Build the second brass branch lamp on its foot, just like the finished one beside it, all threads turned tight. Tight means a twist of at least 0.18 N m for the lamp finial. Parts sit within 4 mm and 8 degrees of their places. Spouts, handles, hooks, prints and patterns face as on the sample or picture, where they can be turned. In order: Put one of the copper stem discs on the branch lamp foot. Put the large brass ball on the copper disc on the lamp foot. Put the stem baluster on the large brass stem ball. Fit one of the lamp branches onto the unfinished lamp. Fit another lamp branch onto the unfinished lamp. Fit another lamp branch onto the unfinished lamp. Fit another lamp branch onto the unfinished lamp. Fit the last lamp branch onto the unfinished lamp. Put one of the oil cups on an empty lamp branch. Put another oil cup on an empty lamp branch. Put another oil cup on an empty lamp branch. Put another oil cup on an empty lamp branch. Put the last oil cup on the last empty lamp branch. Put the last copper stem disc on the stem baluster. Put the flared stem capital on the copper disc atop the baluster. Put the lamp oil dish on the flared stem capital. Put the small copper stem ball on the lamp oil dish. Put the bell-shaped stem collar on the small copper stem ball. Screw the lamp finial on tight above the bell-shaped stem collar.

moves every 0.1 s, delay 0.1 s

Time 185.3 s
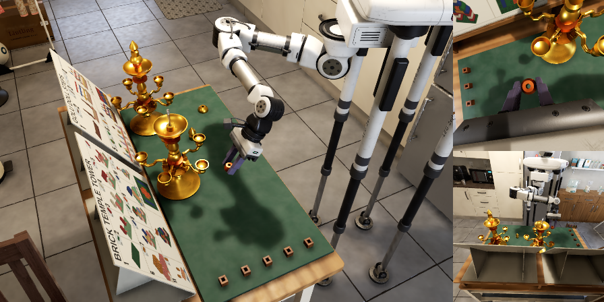C544 R496717462449584480464500593030e498660559

R472453510
R472452510
R472452510
R472453510
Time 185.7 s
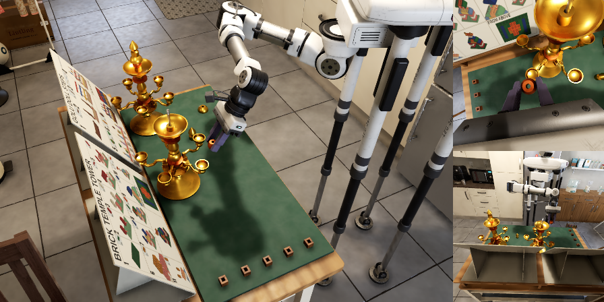C544 R483694467449584480464500593030e504649569

R472453510
R471454510
R468457512
R464463513
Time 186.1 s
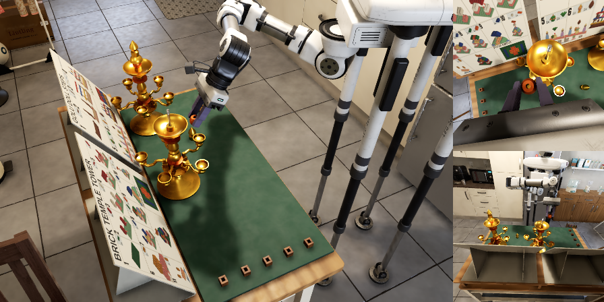C544 R472677471449584480464500593030e506644572

R461474514
R462486514
R473500510
R486509505
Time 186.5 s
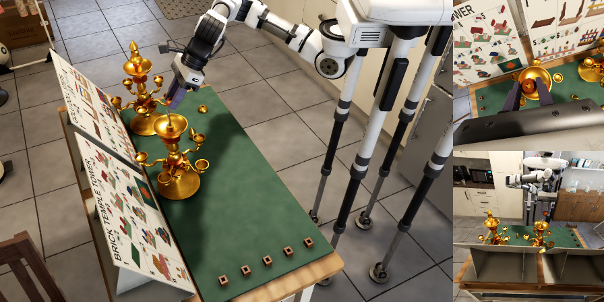C544 R456668477449584480464500593030e508643573

R495509501
hold
hold
hold
R501504500
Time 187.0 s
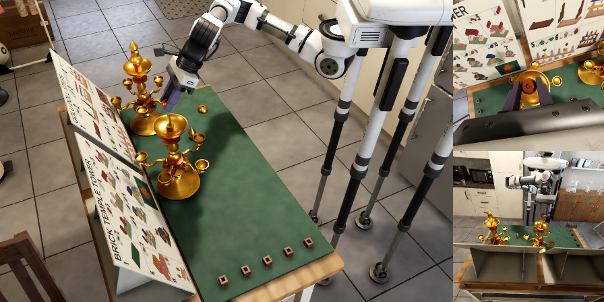C544 R454670477449583480464500593030e507644574

R501507500
R501510501
R501511501
R500517500
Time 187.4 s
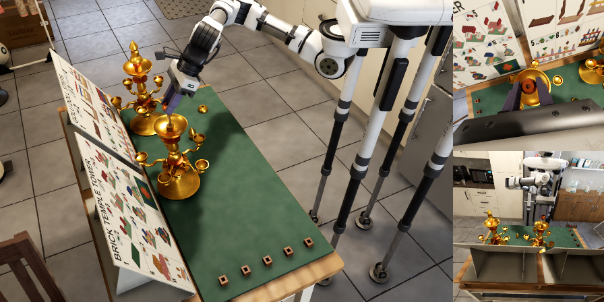C544 R454673477449583480464500593030e507645574

R500522500
R500524500
R501522500
R501516500
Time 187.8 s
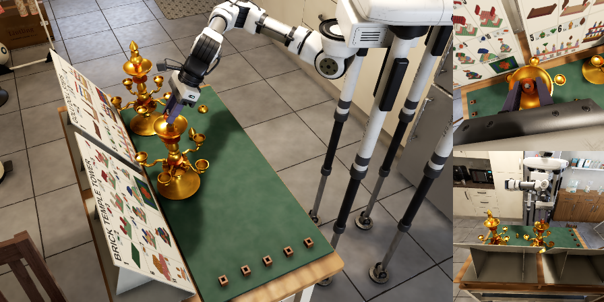C544 R454684477448583480464500593030e506650576

R501511500
hold
R500502500500500500516
R500501500
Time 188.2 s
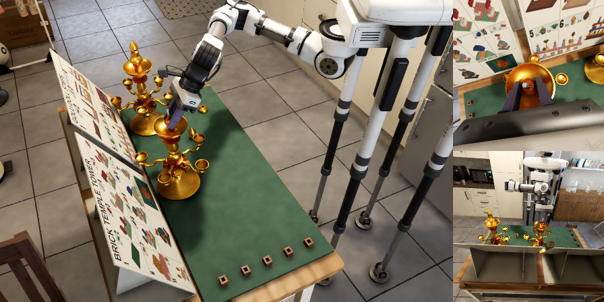C544 R454686477448583480464500593030e506651576

hold
R500500500
hold
hold
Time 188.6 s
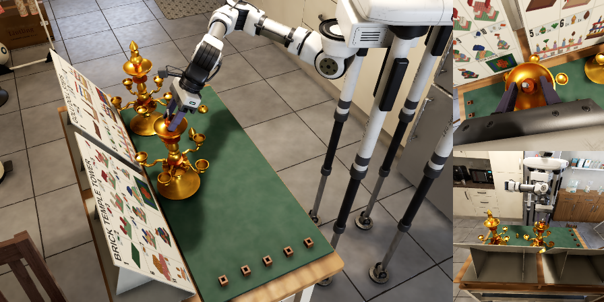C544 R455686477449583480464500593046e506651576

hold
R504492502
R510484505500500500516
R515481515
R517484526e513498522
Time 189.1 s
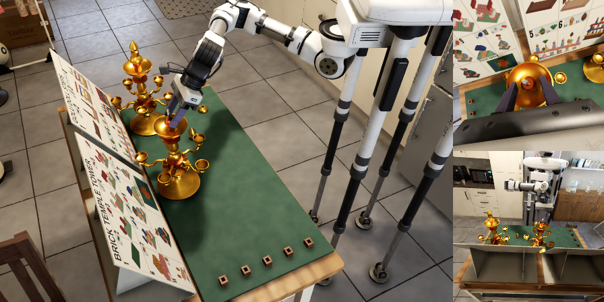C544 R456683478448583480464500593046e507650577

R514497537
R509512544
R506521547
R505523547
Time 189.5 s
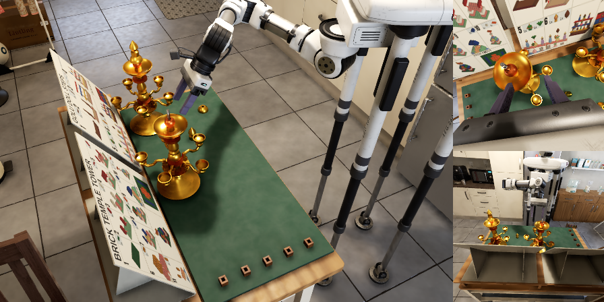C544 R462683495448583480464500593062e518654595

R505526545
R505530543
R505532541
R505532541
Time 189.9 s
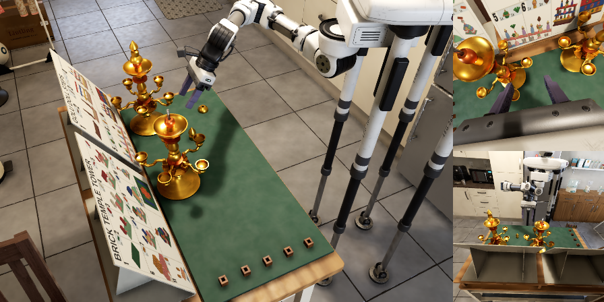C544 R464693512448583480464500593062e528661606

R505532541
R505533541
R505533540
R505533540
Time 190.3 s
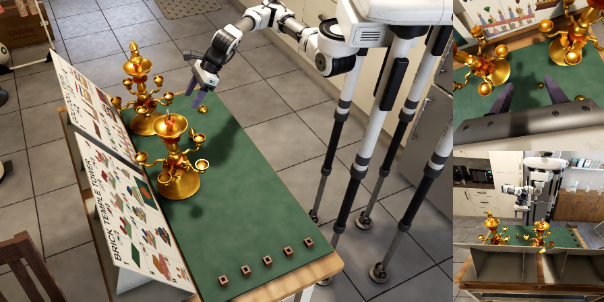C544 R466709532448583480464500593062e548675620

R505533540
R505532540
R505532541
R505533541
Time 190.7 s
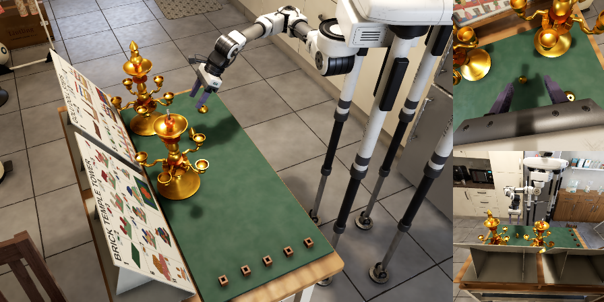C544 R468721547448583480464500593062e560682624

R505533541
R504532540
R504530538
R504527534
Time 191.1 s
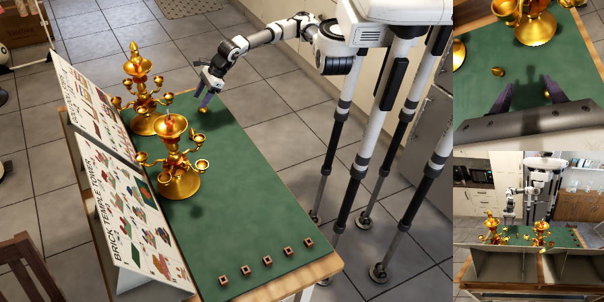C544 R470735564449583480464500593062e576689626

R504521526
R503514517
R501507509
hold
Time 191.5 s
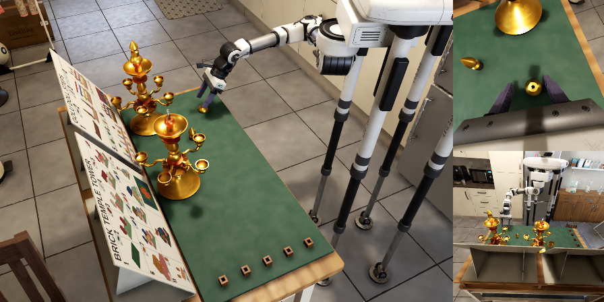C544 R471745576449584480464500593062e584693625

hold
hold
hold
R500506499
R500512499
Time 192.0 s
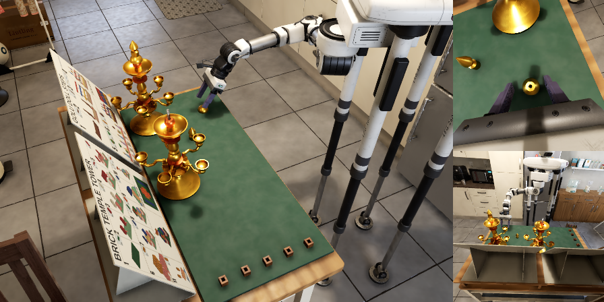C544 R471746577449584481464500593062e584693625

R499516500
R499517500
R500515500
R500511500500500500460
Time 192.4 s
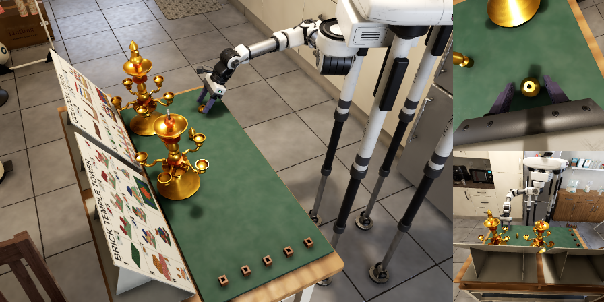C544 R471752576449584480464500593062e584696625

R500506500500500500460
R500503500500500500460
hold
R500500500500500500460
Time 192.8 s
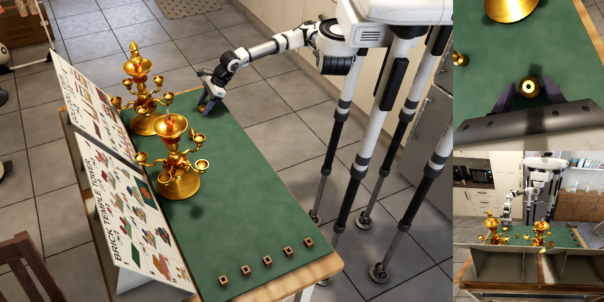C544 R471754577449584480464500593044e584697624

R500500500500500500460
R500500500500500500490
R500500500500500500490
R500500500500500500490
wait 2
R500491499
R500480497
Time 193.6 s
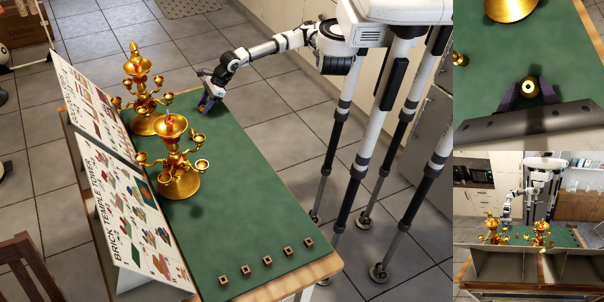C544 R471754577449584480464500593043e584697624

R498468490
R497461483
R495459473
R494461466500499500500
